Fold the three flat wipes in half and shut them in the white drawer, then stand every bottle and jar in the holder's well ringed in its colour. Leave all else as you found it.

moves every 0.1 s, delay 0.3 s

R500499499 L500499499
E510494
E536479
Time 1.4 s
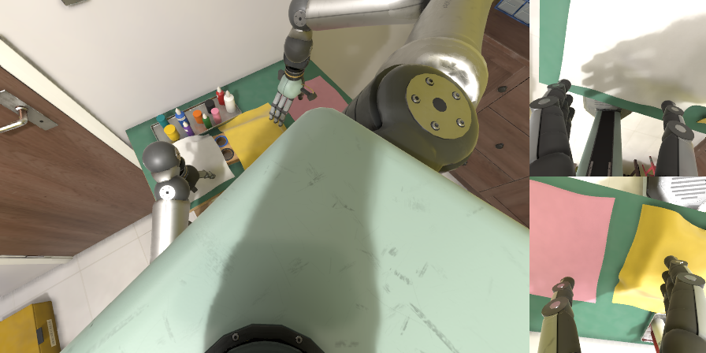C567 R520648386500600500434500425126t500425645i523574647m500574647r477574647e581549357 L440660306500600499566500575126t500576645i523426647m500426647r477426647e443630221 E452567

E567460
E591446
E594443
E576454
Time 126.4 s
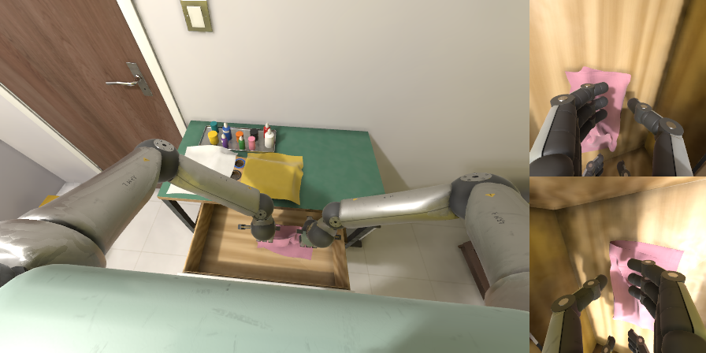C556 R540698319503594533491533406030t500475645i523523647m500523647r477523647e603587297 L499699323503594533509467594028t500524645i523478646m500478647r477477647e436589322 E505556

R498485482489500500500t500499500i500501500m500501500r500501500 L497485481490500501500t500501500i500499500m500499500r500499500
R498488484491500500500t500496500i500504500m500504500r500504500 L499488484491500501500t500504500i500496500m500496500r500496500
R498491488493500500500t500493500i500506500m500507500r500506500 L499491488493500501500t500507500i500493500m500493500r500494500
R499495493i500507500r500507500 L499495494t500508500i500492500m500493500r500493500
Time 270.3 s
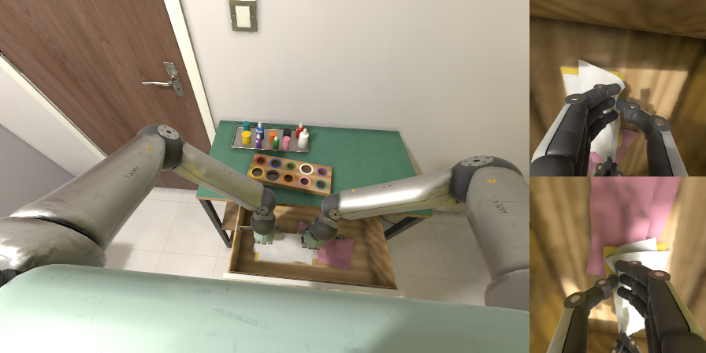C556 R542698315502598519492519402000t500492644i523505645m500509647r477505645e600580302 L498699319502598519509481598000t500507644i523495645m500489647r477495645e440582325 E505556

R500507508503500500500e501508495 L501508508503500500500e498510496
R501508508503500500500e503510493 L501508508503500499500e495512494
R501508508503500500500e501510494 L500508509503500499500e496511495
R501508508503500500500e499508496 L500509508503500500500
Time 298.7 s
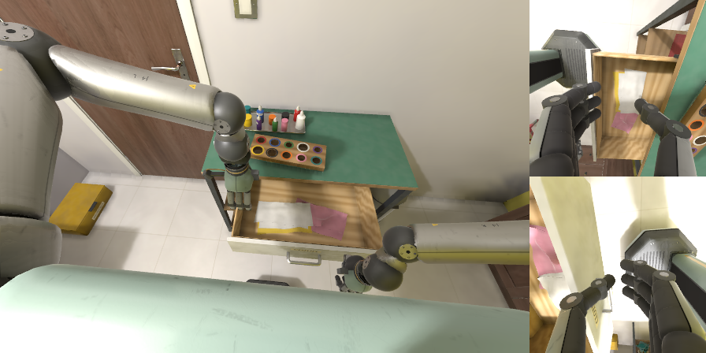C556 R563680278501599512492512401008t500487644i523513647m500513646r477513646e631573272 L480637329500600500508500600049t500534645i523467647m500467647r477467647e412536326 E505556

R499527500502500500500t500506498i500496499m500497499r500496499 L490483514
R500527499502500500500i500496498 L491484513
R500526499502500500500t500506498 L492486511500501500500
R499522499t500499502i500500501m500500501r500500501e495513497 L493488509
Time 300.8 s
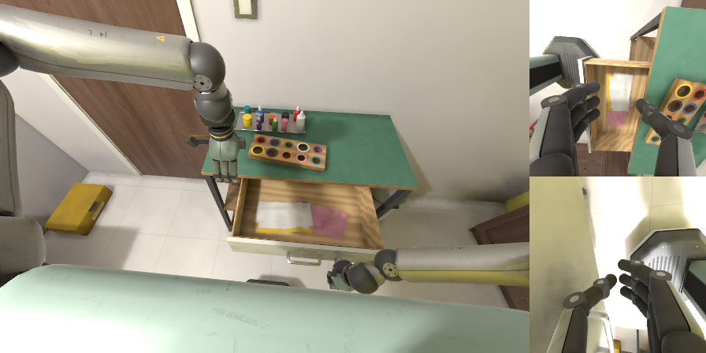C556 R563704283501598519491519402002t500490645i523509647m500509646r477509646e627587267 L472622343500600500508500600052t500536645i523466647m500466647r477466647e405525321 E505556

R501500513
R501500517502500500500t500497500
R502500521t500496501
R502500522501500500500t500495501
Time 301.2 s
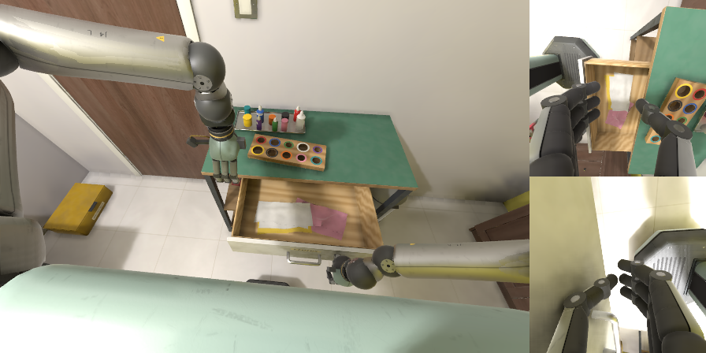C556 R564704287502598522492522403000t500492644i523509647m500509646r477509646e627587269 L472622343500600500508500600052t500536645i523466647m500466647r477466647e405525321 E505556

R502500522t500494501
R502500523501500500500t500494501
R502500525t500494501
R502499525501501500500t500494501
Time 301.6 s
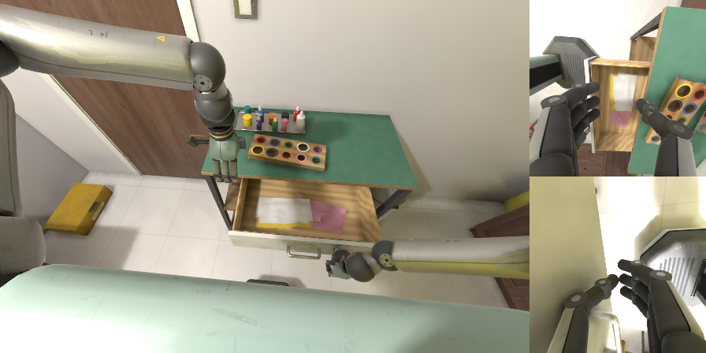C556 R564704293502597524492524403000t500492644i523509647m500509646r477509646e626587270 L472622343500600500508500600052t500536645i523466647m500466647r477466647e405525321 E505556

R502499525501501500500t500494501
R502499526501500500500t500494501e493498513
R502499526501500500500t500494501
R502499525t500494501
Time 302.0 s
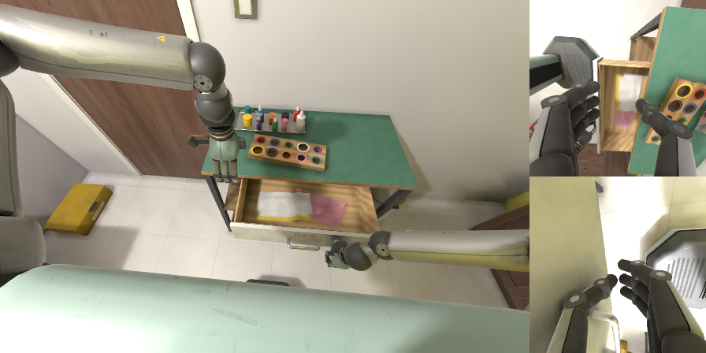C556 R565705302502597526492526404001t500490645i523509647m500509646r477509646e625586272 L472622343500600500508500600052t500536645i523466647m500466647r477466647e405525321 E505556

R501499525501501500500
R501499524
R502499524501500500500
R502498525t500496501
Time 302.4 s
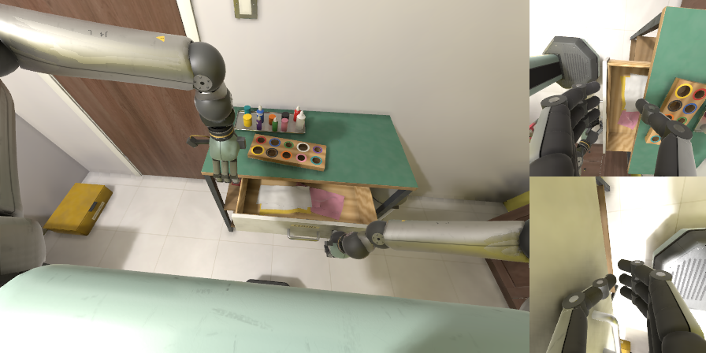C556 R566705311502596528492528404003t500489645i523509647m500509646r477509646e623586276 L472622343500600500508500600052t500536645i523466647m500466647r477466647e405525321 E505556

R502498525501500499500
R501499526
R501499525t500497501
R501499526500500500500
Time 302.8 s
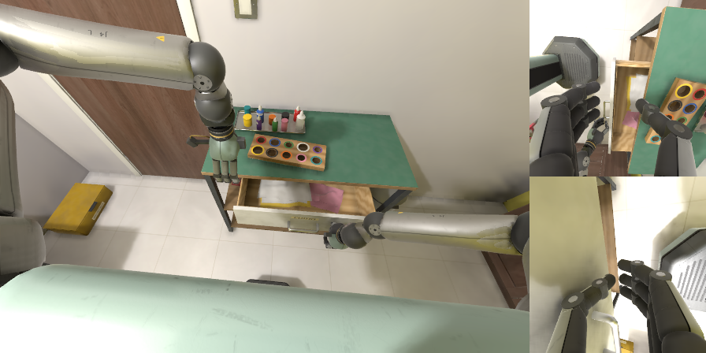C556 R567705320502595530492530405004t500488645i523509647m500509646r477509646e621586279 L472622343500600500508500600052t500536645i523466647m500466647r477466647e405525321 E505556

R501499526500500500500t500498500
R501499527500500500500
R501499527500500500500t500499500
R501499526500500500500e490498513
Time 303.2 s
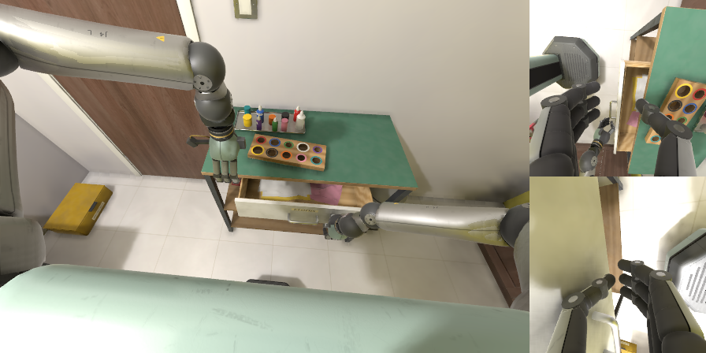C556 R568705328503595531493532405004t500487646i523509647m500509646r477509646e619586281 L472622343500600500508500600052t500536645i523466647m500466647r477466647e405525321 E505556

R501499524500500500500e490498513
R501499522500500500500
R501499521500500500500
R501499520
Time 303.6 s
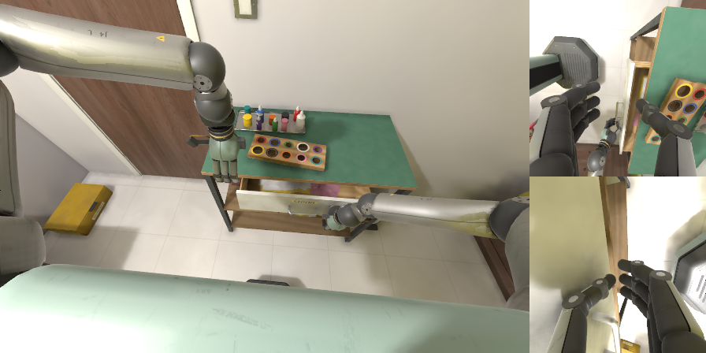C556 R568705338503594533492533406003t500488645i523509647m500509646r477509646e617586285 L472622343500600500508500600052t500536645i523466647m500466647r477466647e405525321 E505556

R501499518
R500499515t500498500
R500499513
hold
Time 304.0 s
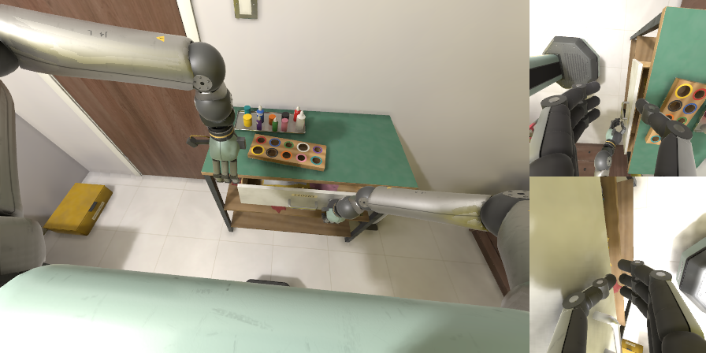C556 R569705346503594535492535407003t500489645i523509647m500509646r477509646e614586288 L472622343500600500508500600052t500536645i523466647m500466647r477466647e405525321 E505556

R499499505500500500500
hold
hold
R500499506
